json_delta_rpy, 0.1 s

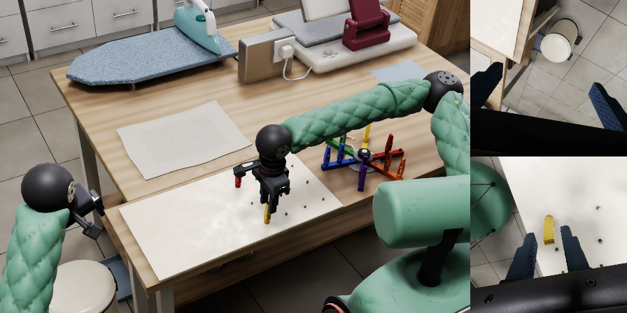R 560 67 79, 0 0 -100, 100 8 0, 31. L 454 567 295, 37 -16 -91, -23 94 -26, 110. Base. Camera -440 630 1214, 69 -32 -65, -40 -92 3

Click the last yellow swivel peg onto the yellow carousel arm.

{"right": {"position": {"x": -0.2, "y": -0.3, "z": -4.2}, "grip": 0.19}}
